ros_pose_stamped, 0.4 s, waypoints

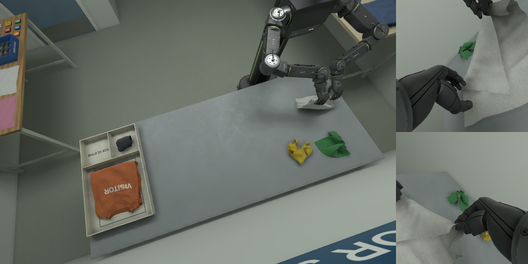R 582 -56 135, 13 2 -99, 98 15 13, 0, tips 12 35 105, 19 43 106, 4 44 106, -10 38 102, -23 39 92. L 536 100 51, 23 -3 -97, -96 12 -23, 35, tips 12 -15 104, 19 -63 106, 3 -61 106, -11 -62 102, -24 -65 92. Base. Camera 945 -894 1187, -35 3 -93, 28 96 -7
right_pose: {position: {x: 0.5821, y: -0.0558, z: 0.1346}, orientation: {x: 0.651, y: 0.756, z: 0.050, w: 0.043}}
right_gripper: {position: 0.0000}
right_thumb: {thumb_x: 0.0117, thumb_y: 0.0349, thumb_z: 0.1051}
right_index: {index_x: 0.0186, index_y: 0.0426, index_z: 0.1057}
right_middle: {middle_x: 0.0042, middle_y: 0.0435, middle_z: 0.1059}
right_ring: {ring_x: -0.0102, ring_y: 0.0378, ring_z: 0.1021}
right_little: {little_x: -0.0235, little_y: 0.0394, little_z: 0.0918}
left_pose: {position: {x: 0.5359, y: 0.1000, z: 0.0508}, orientation: {x: -0.656, y: 0.745, z: -0.088, w: 0.078}}
left_gripper: {position: 0.0345}
left_thumb: {thumb_x: 0.0120, thumb_y: -0.0152, thumb_z: 0.1041}
left_index: {index_x: 0.0185, index_y: -0.0632, index_z: 0.1059}
left_middle: {middle_x: 0.0033, middle_y: -0.0615, middle_z: 0.1057}
left_ring: {ring_x: -0.0107, ring_y: -0.0621, ring_z: 0.1024}
left_little: {little_x: -0.0237, little_y: -0.0648, little_z: 0.0918}
base: {forward: 0.0000, left: 0.0000, turn_left: 0.000}

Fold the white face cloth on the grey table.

right_pose: {position: {x: 0.6219, y: -0.0635, z: 0.1435}, orientation: {x: 0.660, y: 0.748, z: 0.052, w: 0.047}}
right_thumb: {thumb_x: 0.0195, thumb_y: 0.0792, thumb_z: 0.0739}
right_index: {index_x: 0.0142, index_y: 0.0160, index_z: 0.0898}
right_middle: {middle_x: 0.0041, middle_y: 0.0297, middle_z: 0.0979}
right_ring: {ring_x: -0.0102, ring_y: 0.0377, ring_z: 0.1021}
right_little: {little_x: -0.0235, little_y: 0.0393, little_z: 0.0918}
left_pose: {position: {x: 0.5334, y: 0.1114, z: 0.0496}, orientation: {x: -0.667, y: 0.741, z: -0.053, w: 0.048}}
left_gripper: {position: 0.0363}
left_thumb: {thumb_x: 0.0130, thumb_y: -0.0148, thumb_z: 0.1041}
left_index: {index_x: 0.0178, index_y: -0.0635, index_z: 0.1054}
left_middle: {middle_x: 0.0034, middle_y: -0.0639, middle_z: 0.1055}
left_ring: {ring_x: -0.0106, ring_y: -0.0644, ring_z: 0.1024}
left_little: {little_x: -0.0234, little_y: -0.0657, little_z: 0.0916}
